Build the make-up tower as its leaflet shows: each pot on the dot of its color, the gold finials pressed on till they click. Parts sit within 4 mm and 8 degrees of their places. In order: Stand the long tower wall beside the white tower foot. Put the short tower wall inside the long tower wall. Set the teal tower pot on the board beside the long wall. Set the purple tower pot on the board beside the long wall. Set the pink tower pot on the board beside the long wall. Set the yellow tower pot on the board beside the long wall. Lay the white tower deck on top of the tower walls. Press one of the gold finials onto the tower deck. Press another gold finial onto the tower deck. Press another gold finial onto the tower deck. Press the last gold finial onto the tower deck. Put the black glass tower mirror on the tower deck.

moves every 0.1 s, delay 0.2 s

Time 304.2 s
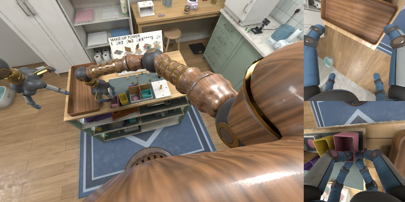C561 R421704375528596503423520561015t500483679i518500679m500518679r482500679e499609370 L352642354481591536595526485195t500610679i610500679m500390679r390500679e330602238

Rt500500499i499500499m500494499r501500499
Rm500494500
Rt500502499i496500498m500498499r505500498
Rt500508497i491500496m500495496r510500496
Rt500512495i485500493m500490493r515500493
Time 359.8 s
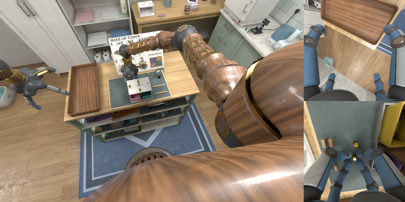C561 R457711414503599486447490416022t500480678i520500679m500521678r479500679e534593386 L351643354481591536595526485195t500610679i610500679m500390679r390500679e330602237

Rt500504500i494500499m500495500r505500500
Rt500504500i494500499m500495500r505500500
Rt500504500i499500500m500495500r500501500
Rt500502499i495500498m500496498r504501498
Rt500505496i490500494m500491494r509501494
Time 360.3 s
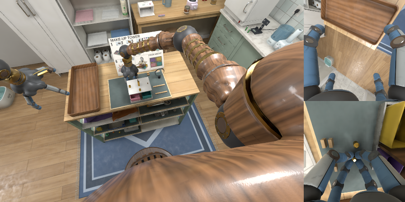C561 R457711414503599487447490416012t500485679i515500680m500516680r484499679e534593386 L351643354481591536595526485195t500610679i610500679m500390679r390500679e330602238

R500502503t500509494i484500490m500486490r515500491
R500492504m500486491
R500479506i486500492
R502467506m500488493e523465510
R506460504e528460510
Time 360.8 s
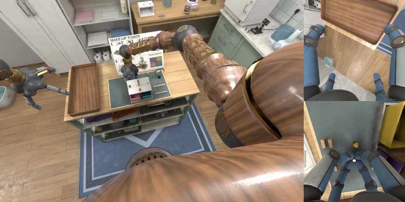C561 R457707414503599487447490416010t500485678i513500678m500515678r484499678e536590387 L351643354481591536595526485195t500610679i610500679m500390679r390500679e330602237

R509458500499502500500e532458509
R513460496499504500500e536458507
R516464489499508500500e539460505
R518468483499512500500
R520474477499513500500
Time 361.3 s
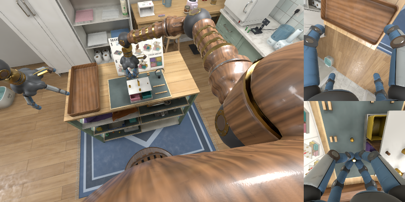C561 R462685413502599487443491418010t500485678i513500678m500515678r484499678e548573390 L351643354481591536595526485195t500610679i610500679m500390679r390500679e330602237

R519478475499512500500e541468498
R515487477499509500500e533473496 Le499496487
R510495484499505500500e523481497
R505505492e516489497
R501509499
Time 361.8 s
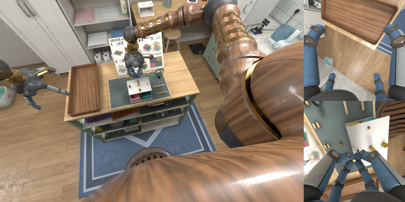C561 R471673400499599488428491431010t500485678i513500678m500515678r484499678e562564389 L351643354481591536595526485195t500610679i610500679m500390679r390500679e329602238

R500509501
R499502503499500500500
hold
hold
R500502502
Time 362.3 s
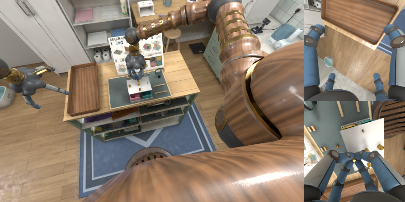C561 R472673398499599487427490432010t500485678i513500678m500515678r484499678e563563389 L351642354481591536595526485195t500610679i610500679m500390679r390500679e329601238

hold
R500503502501500500500t500509495m501489494
R500504501502500501500
R501507501503500502500
R501510501
